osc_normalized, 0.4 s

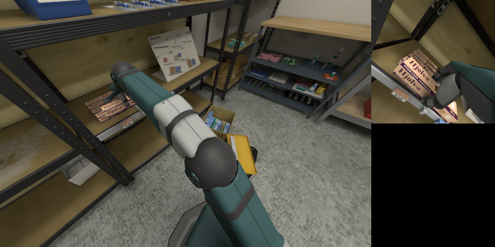R 214 729 752, 8 15 -99, 17 97 16, 40, tips 16 18 124, 21 73 125, 4 73 126. Base. Head 35 49. Camera 3 219 1128, 54 38 -75, 58 -81 0

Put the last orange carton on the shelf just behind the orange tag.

[0.011, -0.001, 0.002, 0.000, 0.000, 0.000, 0.47, 0.000, 0.000, 0.000, 0.000, 0.000, 0.000, 0.000, 0.000, 0.000, -0.002, 0.000, 0.086, 0.000, 0.000]
